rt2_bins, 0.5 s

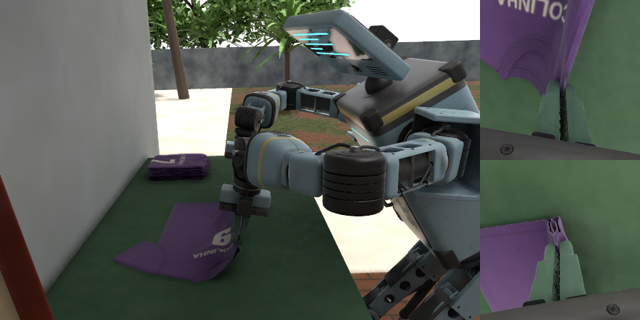R 504 -224 89, 18 0 -98, -98 0 -18, 3. L 505 209 89, 18 -1 -98, -98 1 -18, 4. Base. Camera 496 1131 539, 0 -96 -27, -100 1 -3

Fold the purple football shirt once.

0 106 128 110 128 119 128 255 106 128 110 129 118 128 255 128 128 128
